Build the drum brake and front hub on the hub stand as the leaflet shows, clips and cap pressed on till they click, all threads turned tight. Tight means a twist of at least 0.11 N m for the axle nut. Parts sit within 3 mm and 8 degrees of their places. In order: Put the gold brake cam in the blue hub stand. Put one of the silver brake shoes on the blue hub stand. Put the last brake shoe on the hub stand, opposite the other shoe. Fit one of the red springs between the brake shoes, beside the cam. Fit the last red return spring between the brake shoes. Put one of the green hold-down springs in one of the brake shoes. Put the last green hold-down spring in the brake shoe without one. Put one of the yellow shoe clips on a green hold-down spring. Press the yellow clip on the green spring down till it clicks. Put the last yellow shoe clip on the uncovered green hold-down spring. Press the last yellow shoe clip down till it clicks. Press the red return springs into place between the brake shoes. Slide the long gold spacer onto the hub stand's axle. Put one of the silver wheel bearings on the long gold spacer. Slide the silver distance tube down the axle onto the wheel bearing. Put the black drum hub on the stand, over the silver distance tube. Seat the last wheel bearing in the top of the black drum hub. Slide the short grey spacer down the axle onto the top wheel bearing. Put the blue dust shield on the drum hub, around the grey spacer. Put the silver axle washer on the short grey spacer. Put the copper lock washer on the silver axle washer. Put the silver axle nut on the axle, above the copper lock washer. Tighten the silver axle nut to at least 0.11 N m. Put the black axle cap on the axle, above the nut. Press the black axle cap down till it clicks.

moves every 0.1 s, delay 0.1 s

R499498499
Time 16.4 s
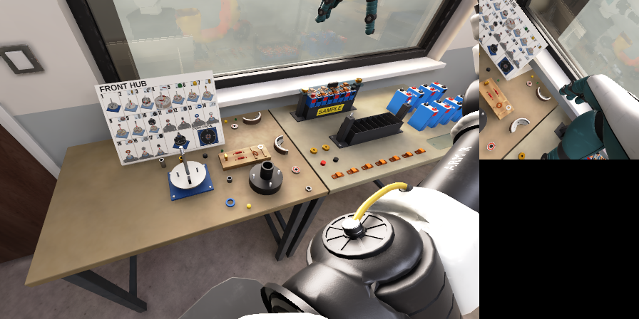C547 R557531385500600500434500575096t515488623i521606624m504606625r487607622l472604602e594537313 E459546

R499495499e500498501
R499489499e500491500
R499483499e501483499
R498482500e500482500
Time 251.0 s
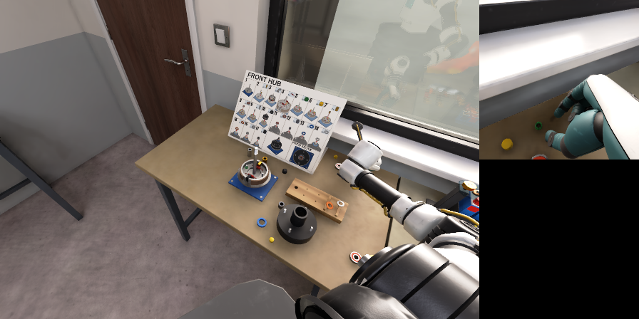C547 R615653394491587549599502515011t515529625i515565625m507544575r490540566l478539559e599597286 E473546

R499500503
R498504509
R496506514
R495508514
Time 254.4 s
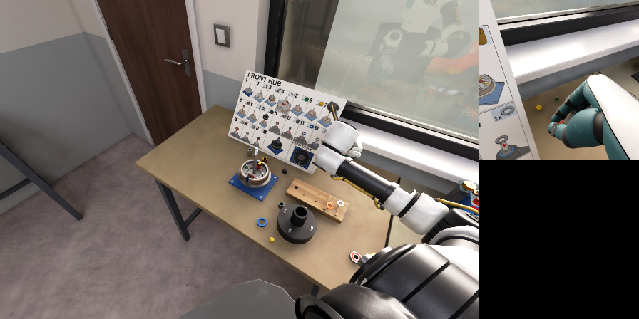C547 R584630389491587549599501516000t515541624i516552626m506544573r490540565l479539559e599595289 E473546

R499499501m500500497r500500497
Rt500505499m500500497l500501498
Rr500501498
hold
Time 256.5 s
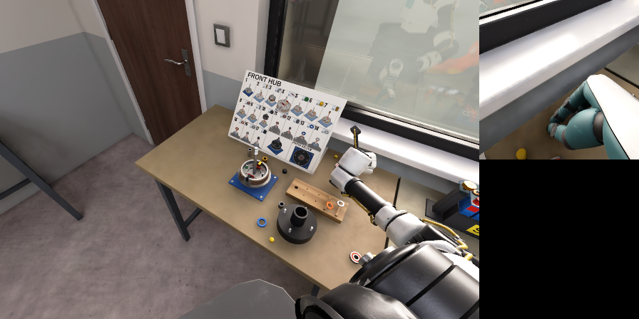C547 R614654397499576565600502500000t515539624i518550625m506544569r490541561l479540555e593605285 E473546

R499497500t500504498m500500501
R499497501r499500500
hold
Rm500500499
hold
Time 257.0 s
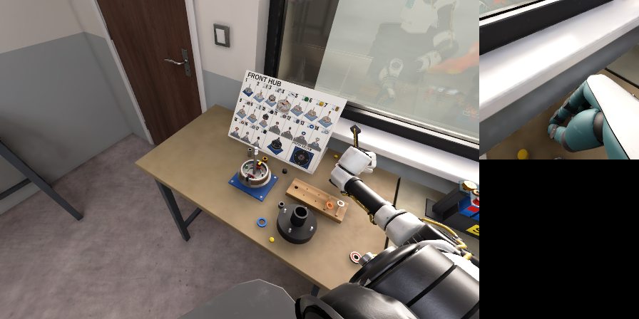C547 R614653397499576565600502500000t515538624i518549625m506544569r490541561l479540555e593605286 E473546

R499499500
R500501506
R500504512501501499500
R499505515
R498505514
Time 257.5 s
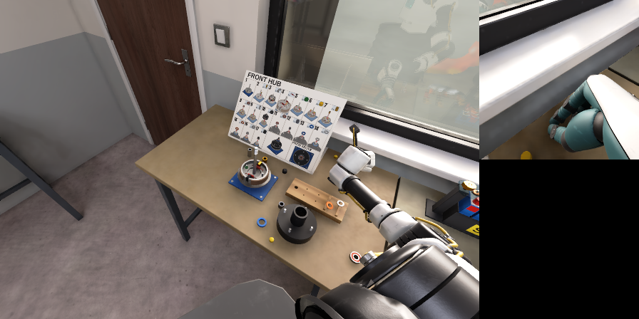C547 R615655400499575566600501500000t515538624i518549625m506544568r490541561l479540555e589607288 E473546

R499505508500500500500
R499506502
R500505499
R500504498t500504499i500501500
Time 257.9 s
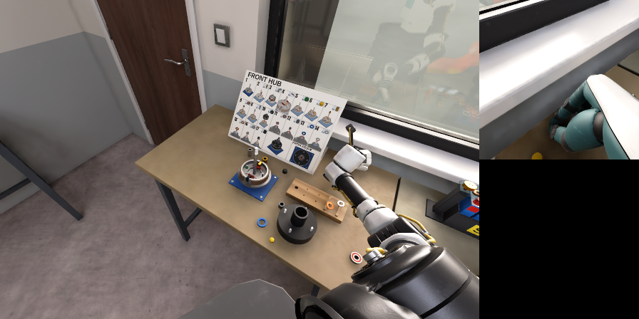C547 R615658404499575566600501500000t515538624i518549625m506544568r490541561l479540555e583610292 E473546

R499501496
R499499495t500504498
R499498494
R499498494
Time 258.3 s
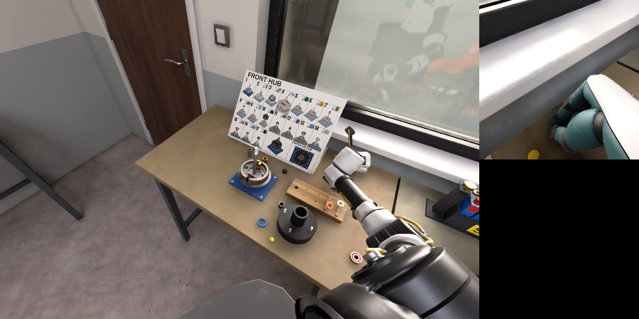C547 R615659403500575566600501500000t515538624i518549625m506544568r490541561l479540555e583611292 E473546

R500498491
R499498488t500507498i501498499
R499498486t501509498i501497498m500500498r500501498l500500498
R499498486
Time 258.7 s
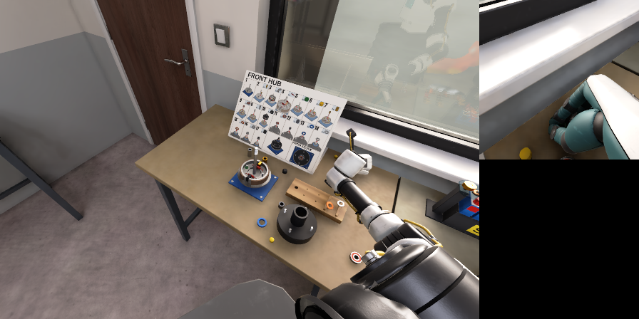C547 R615659400500575566600501499000t515538623i518548625m506544568r490541561l479540555e586610288 E473546

R500498486t501509498i500496498m500500497r500501498
R499498486i500497499
R499498486t501509498i500496498m500501499r500500499
R499498486
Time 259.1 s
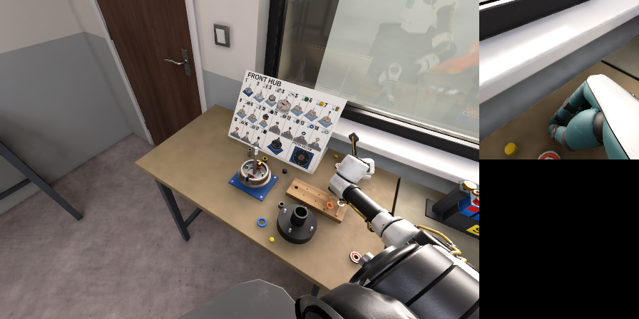C547 R615659394500575566600501499000t514539624i518548625m506544565r490542559l478540553e591608283 E473546

R499498487t501507499i499497499m500500501
R499499487t501506499i499500500m500499503r500500502l501500501
R499499486t502506499i499500500m500499504r500499503l501499503
R499499486t501504499i500501500m500500505r500499504l501499504
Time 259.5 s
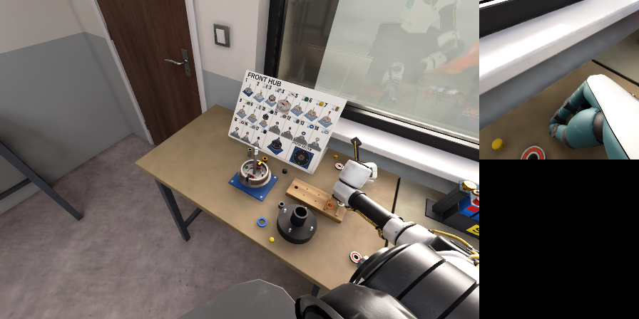C547 R614659389499575566600501500000t514540625i517549625m506544566r490542559l478540553e597604279 E473546

R499499487t502505499i501498500r500499503
R499499489m500500502
R499499495t501505498r500500501
R499497502t501505498i500496498m500500499r500500499l500500499
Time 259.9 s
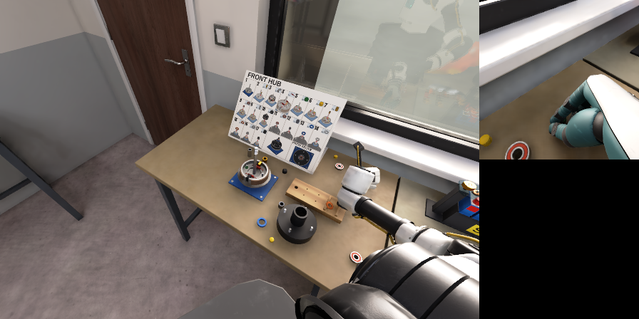C547 R614659384500575566600501499000t514541625i517552626m506544571r490540563l479539557e601600276 E473546

R499491504m500500498
R499486502m500500498r500501498l500501498
R499484500i501496499m500500498
R499486500
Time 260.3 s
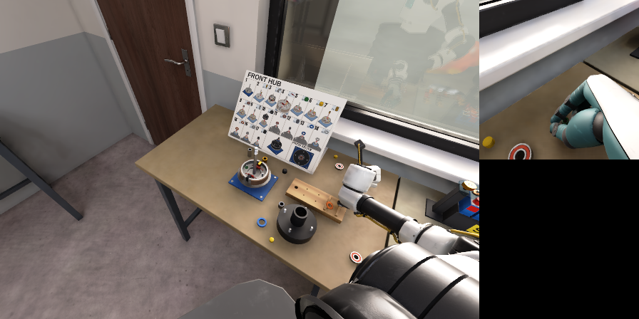C547 R614656384499575566600501500000t513542624i517552625m506544569r490541562l478540556e604595277 E473546

R499491500i501496499r500500499
Rt502504499
hold
hold
R493495509495493500500t502503499i501497499
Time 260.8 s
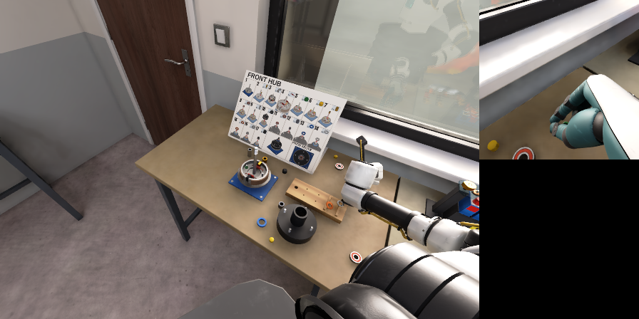C547 R614653384499575566600501499000t513542624i518552626m506544568r490541561l478540555e605593278 E473546

R487492519490486499500t502498499i500502500m500500502r500500501l501499501
R486490523488480498500t501489500i499511501m500500504r500499503l500500502
R488491521487477498500t501485500i498516500m500500505r500499505l500500503
R490491517487475497500i498513500m500500504
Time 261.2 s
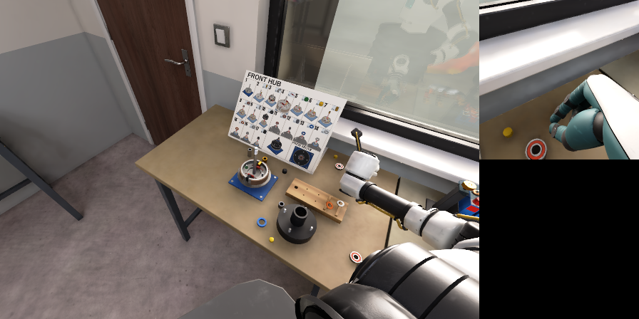C547 R610651391488584553598501521000t514536624i517558626m506544571r490541563l478540557e605590283 E473546

R492491515488475495500
R494492512489474494500t500498500i499502500l500500501
R495493510490474494500i499500500l500499501
R496493509491474493500
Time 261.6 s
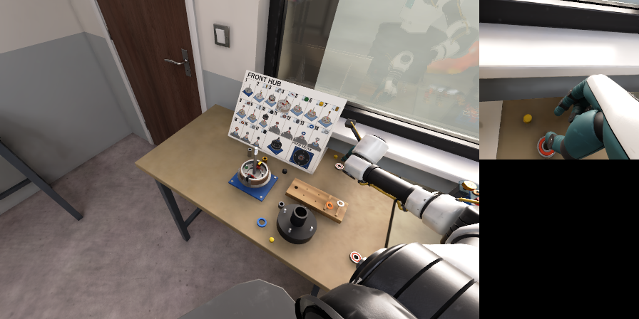C547 R607649396478592534586502551014t515526624i516568626m506544574r490540566l478540558e604588287 E473546

R496493508492474492500t500501501
R496494506492474491500
R497495505493474490500
R498495505494473490500
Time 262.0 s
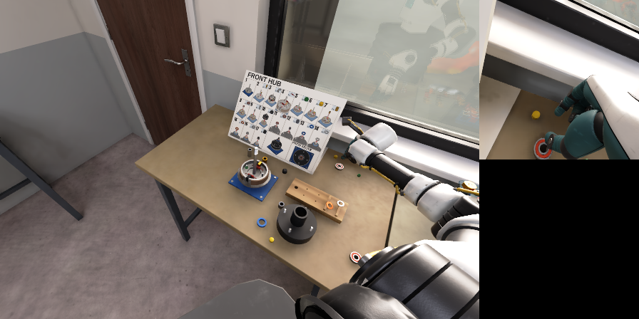C547 R605648399479597514562502579014t515527625i515568626m506544574r490540566l478539559e602587291 E473546

R498496504495474490500
R498497503497474489500
R498497503498474489500
R498497503498473488500
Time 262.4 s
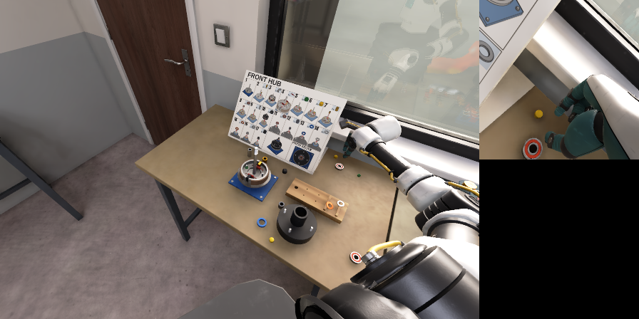C547 R605647401491600501528502596013t515527625i515568626m506544574r490540566l478539559e598589296 E473546

R498498502499473488500
R498499502501473489500
R499499502502474489500
R498500502503474489500
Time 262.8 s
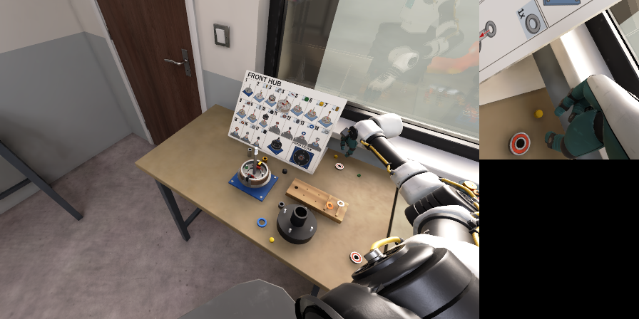C547 R606647402508600499489502599013t515527625i515568626m506544574r490540566l478539559e596590299 E473546

R498502502503474489500
R498503502504474489500
R498504503506474490500
R497506505507474490500
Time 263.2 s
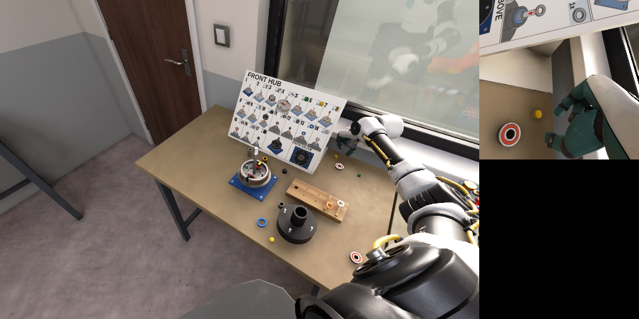C547 R606648404522597509454502589013t515527625i515568626m506544574r490540566l478539559e594590301 E473546

R497508507508475491500
R496509508507479492500
R496508507507483493500
R496504504504490496500
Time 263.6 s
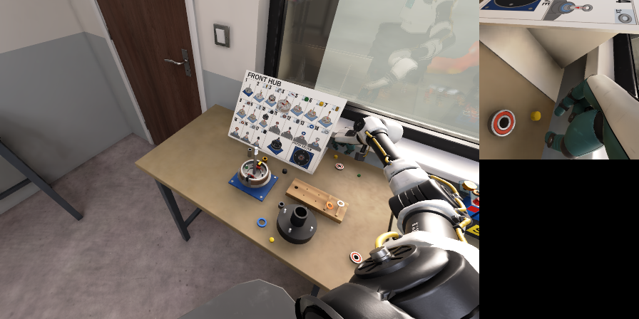C547 R605653409528591530424502565013t515527625i515568626m506544574r490540566l478539559e589592305 E473546

hold
R499497498
hold
hold
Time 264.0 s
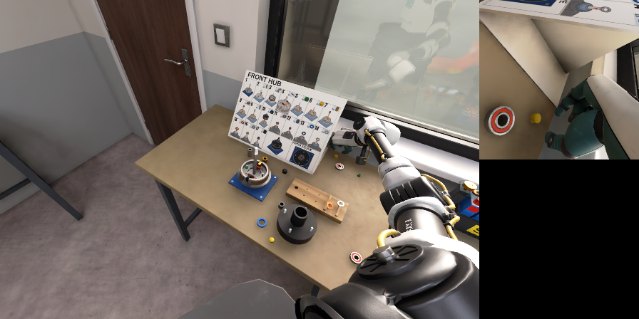C547 R604654410528590534421502561013t515527625i515568626m506544574r490540566l478539559e588592306 E473546

hold
R499497497
R499497496
hold
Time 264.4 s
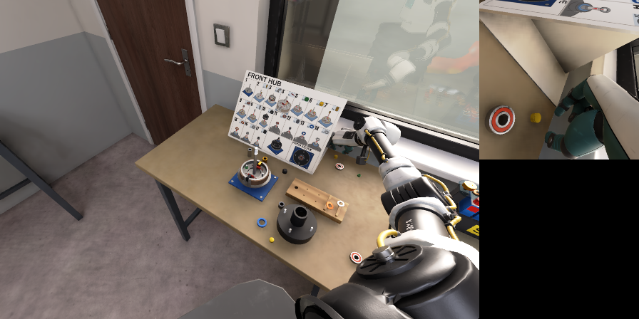C547 R605653410528590533421502561013t515527625i515568626m506544574r490540566l478539559e588592306 E473546

hold
hold
R494504494
R490510489
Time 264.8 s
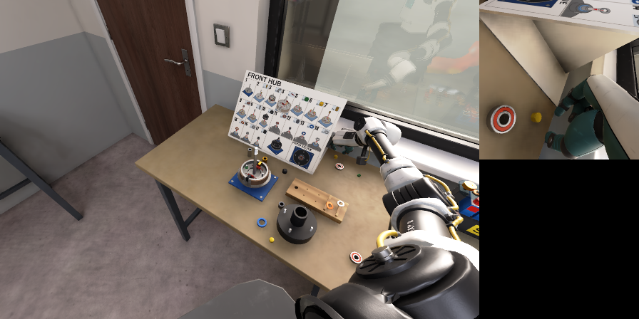C547 R604654410528590534421502561013t515527625i515568626m506544574r490540566l478539559e588592305 E473546

R492513490
R497510495501499500500
R498505498
R499500498500500500500
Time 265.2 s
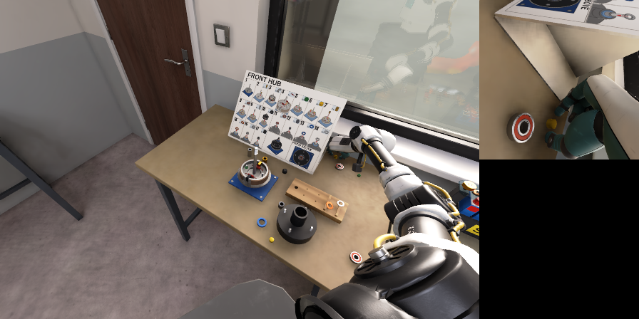C547 R602659407528590534420501560013t515527625i515567626m506544574r490540566l478539559e589595303 E473546

hold
Rt500506500i500495500
hold
Rt501506500i501494500
Rt500506500i501494500
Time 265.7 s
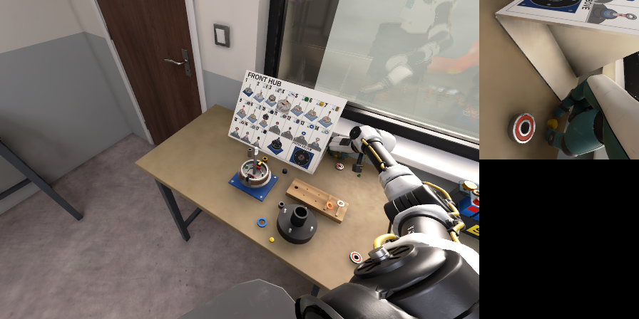C547 R602659407528590534420501560008t515531625i515565626m506544574r490540566l478539559e589595303 E473546

Rt500506500i501494500
Rt500506500i501493500
Rt500503498i501494498l501500500
Rt501507497i502491497m500500497r500500498l501500498
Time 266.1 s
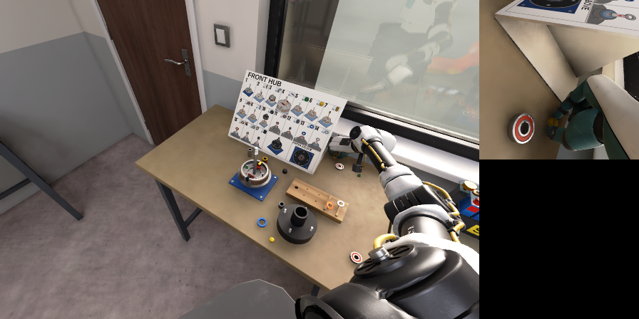C547 R602659407527590534420501560002t515536625i515562627m506544574r490540566l478539559e590595303 E473546

Rr500500497
Rt501509498i501491498m500500497l501500497
Rm500500497r500500497
Ri501490497m500500497r500500497l500500498
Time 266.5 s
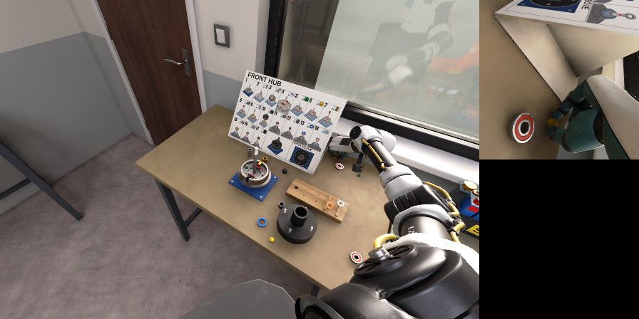C547 R602659407528590534420501560001t515536625i516560626m506544571r490540563l479539557e589595303 E473546

R499499499
Rm500500497r500501498l500501498
hold
Rt501505499i501496499m500500499
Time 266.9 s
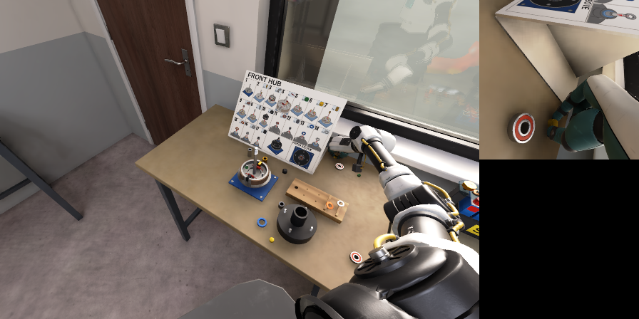C547 R602659407528590534420502560001t515535625i516559626m506544568r490540560l479540555e589595303 E473546

Rt500501500i500501500m500500502r500499501l500499501
Rt500498500i500502500
Rt500496500i499504500
Rt500490499i499510499m500500502r500500502l500500502
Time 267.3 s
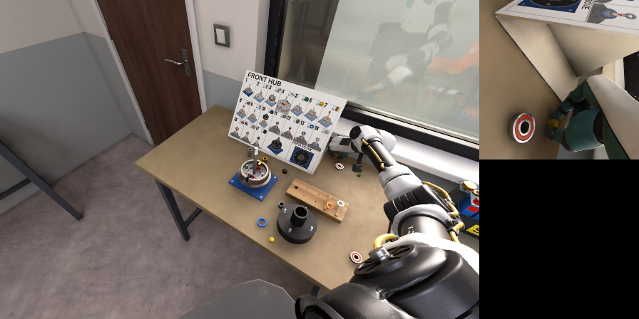C547 R602659407528590534420502560003t514534626i516560626m507544569r491540561l479539555e589595303 E473546

Ri499511499m500500502r500500503
Rt500495499m500499503r500501504
Ri500505500m500499503r500500502l500500502
Rt501501500m500500502r500500502
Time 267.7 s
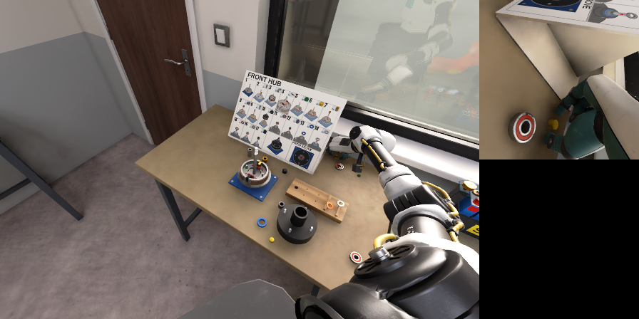C547 R602659407528590534420502560017t514525625i515570625m507544571r491540564l478539557e589595303 E473546

Ri500501500m500500502
Ri500499500l501500502
hold
Ri500497500
R499494499t500505499
R500488499t501512497i502490498m500500498r499501498l500500498
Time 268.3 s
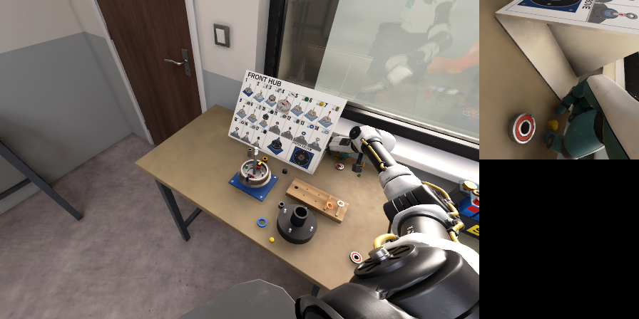C547 R602659407528590534420502560015t515526625i515570625m507543574r491540566l479539560e589595303 E473546

R502484502t501515496i502487497m500500497r500500497
R505484505t501514496i502486497m500500497r500500497l501500497
R505488506t499494502i499505502m499501502r500500502l500500501
Rt499487504i498508503m499500502r500500502
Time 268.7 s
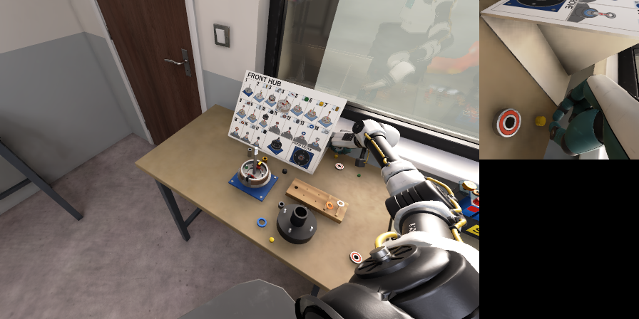C547 R604654409528590534420502560000t516542621i517556622m507543571r490540563l479539557e590593304 E473546

Rm500500502
Rm500500501r500500501l500500501
hold
R497501496i500501500
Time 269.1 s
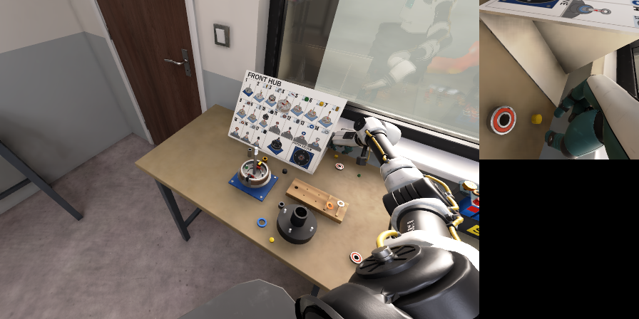C547 R604654410528590534420502560011t515528625i515565625m506543574r490540566l479539559e589592305 E473546

R494507492
R493511490
R495511493
R497508497
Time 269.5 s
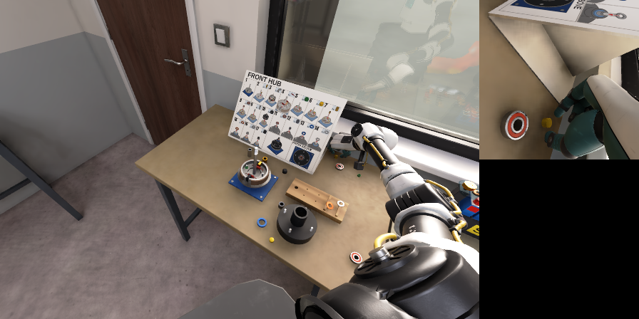C547 R603657407528590534420502560012t515527625i515565625m506544574r490540566l479539560e590594303 E473546

hold
hold
Rt500507499i500496500
hold
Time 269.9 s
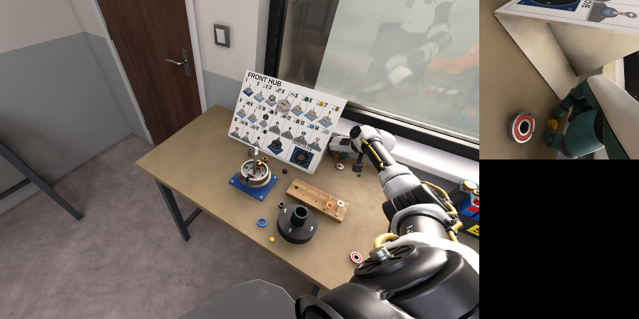C547 R602659407528590534420502560010t515529625i515565625m506544574r490540566l479539560e589595303 E473546

Rt500506500i500496500
Rt500504500i501495500
Rt500503500i501495500
Rt500505500i501494500
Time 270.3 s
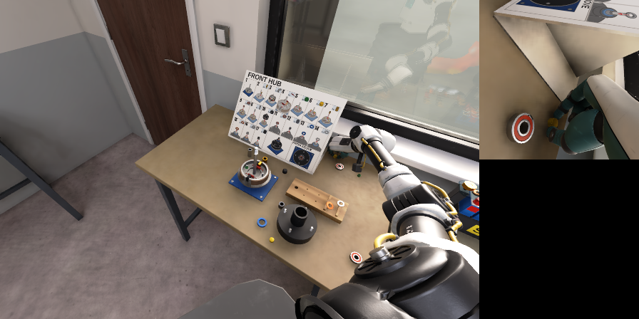C547 R602659408528590534420501560003t515535625i515562626m506543574r490540566l479539560e589595303 E473546

Rt500503499i500495498
Rt501506498i501493497m500500497r500500498l500500497
Rr500500497l501500497
Rt501509498i501492498m500500497
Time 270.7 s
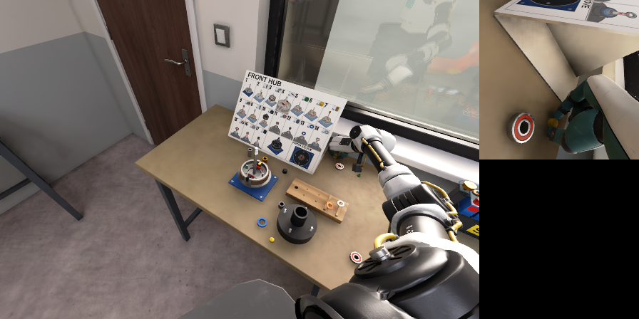C547 R602659407528590534420501560002t515535624i516560625m506544573r490540565l479539558e589595303 E473546

Rm500500497r500500497l501501498
Rm500500497r500500497l500500498
hold
Rm500500497r500501498l500501498
R499497498
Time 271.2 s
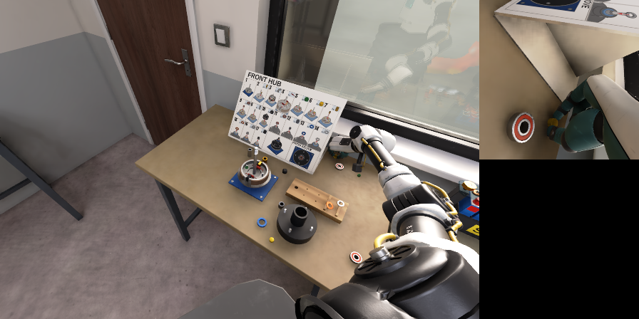C547 R602659407528590534420501560001t515536625i515560626m506544569r491540561l479539555e589595303 E473546

R499495498
R499491499t500507498i501493498m500500499r499501499
R499489499t500506498r499501500
R499491498m500500501l500500501
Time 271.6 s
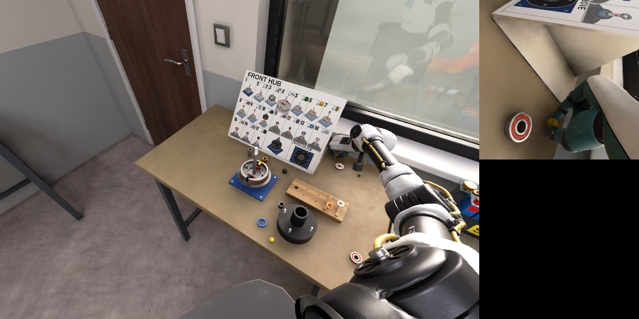C547 R602657407528590534420502560001t515536625i516560626m506544567r490541559l479541554e590594303 E473546

Rt501506498
Rr500500501
hold
hold
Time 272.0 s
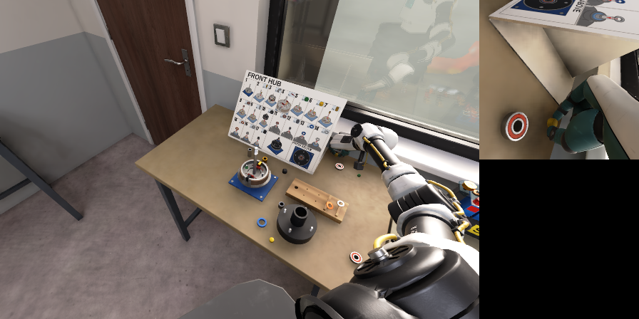C547 R602656407528590534420502560002t515535625i516560626m506544568r490541560l478541554e591594302 E473546

hold
R503497492500509500500
R506495485500518500500
R506494481500521499500
R504493482501521500500
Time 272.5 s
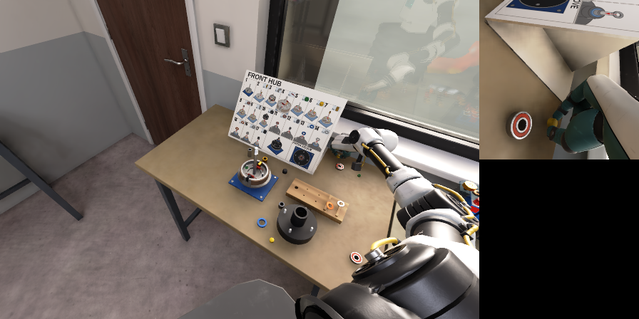C547 R604656404532590530429502570002t515535625i516560626m506544568r490541560l478541555e595593297 E473546

R503493483501522500500
R502492483500522500500
R501491483500523500500
R500489481500524500500t501508498
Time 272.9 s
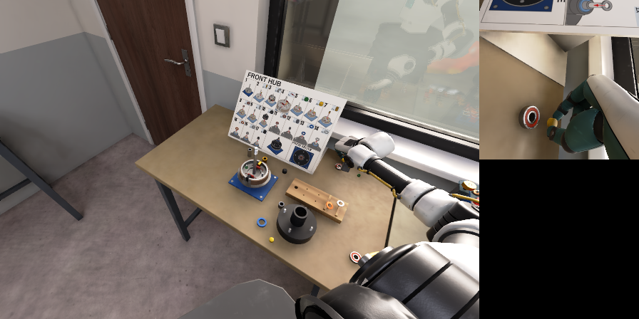C547 R606653396541590517457502590002t515535625i516560626m506544568r490541560l478541555e603588288 E473546

R497487479501527500500i501493498r500500499
R489481478501528500500i501492498m500500499l500500499
R479477477500528500500r500501499
R467474480499522500500r500501499
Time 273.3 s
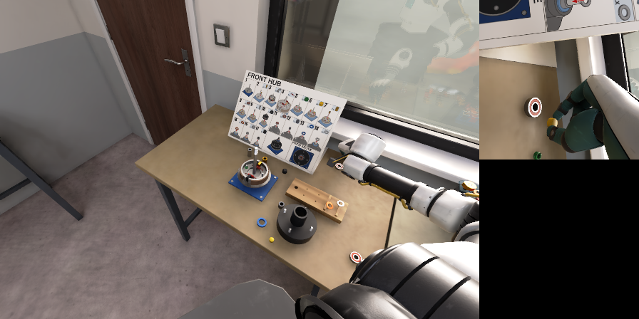C547 R605649388544590504489501599001t515536625i516560626m506544567r490541560l478541554e606583287 E473546

R456473485499515500500m500500499
R449475491
R445479497499500500500
R443483502499495500500
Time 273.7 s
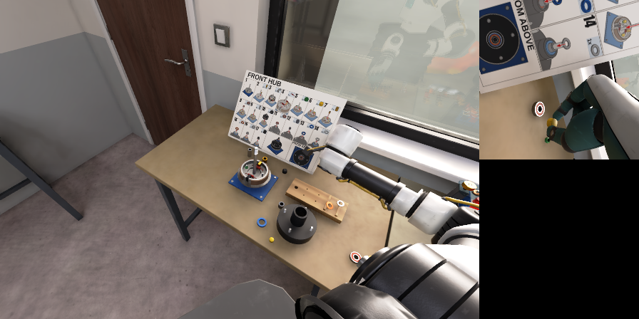C547 R586637382544589494511501599001t515535625i516560626m506544566r490542559l478541554e596600288 E473546

R441486506499491500500
R442490508499489500500
R442493509500488500500t501507498i501494498
R443495510500487500500t501506498m500500501
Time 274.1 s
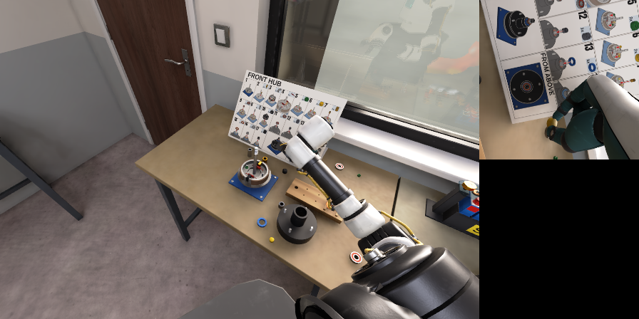C547 R566633384544590498501502600001t515535625i516559626m506544566r490542559l478541554e576615292 E473546

R444498511500486500500r500500501l501500501
R445501512500486500500i501495499
R445504513500486500500t501507498m500500501
R446506513501487500500
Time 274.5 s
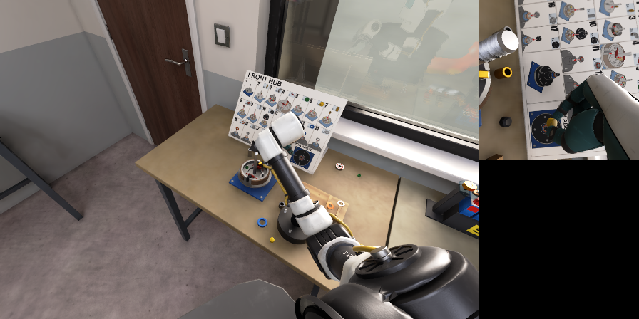C547 R540633390544589507479502598002t516535625i516560626m506544567r490542560l479541554e544624297 E473546

R446509513501487500500
R447513514500488500500
R448515514500489500500
R449518513501490500500
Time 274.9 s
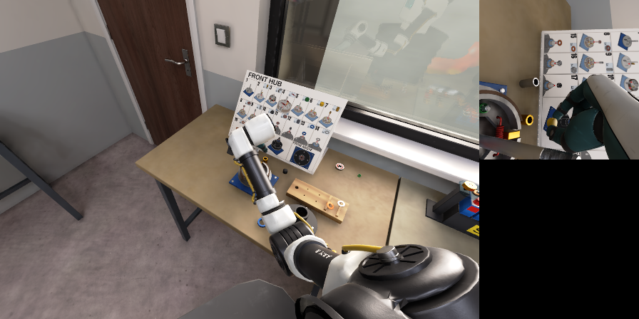C547 R520637396543589514463502593001t516536624i516560626m506544568r490542560l479541554e529623298 E473546

R451521513501491500500
R453525513501493500500i501493498
R455527513501494501500t500507498i501492497
R461526511501496501500t500508498i501491497m500500499r500500499l500500499
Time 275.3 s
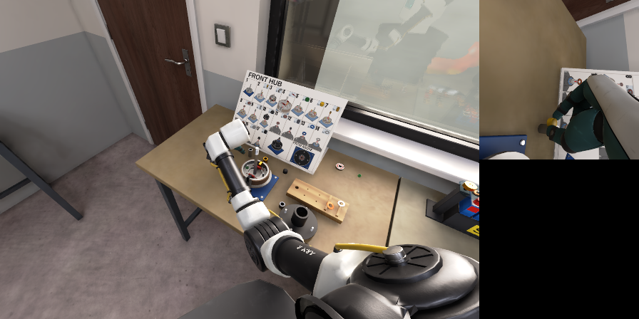C547 R499646402541589520452503588001t516536624i516560626m506544568r490542560l479541554e515619299 E473546

R471521509501497500500i501492498
R483513504
R494504501m500500499
R499499499500500501500r500500499
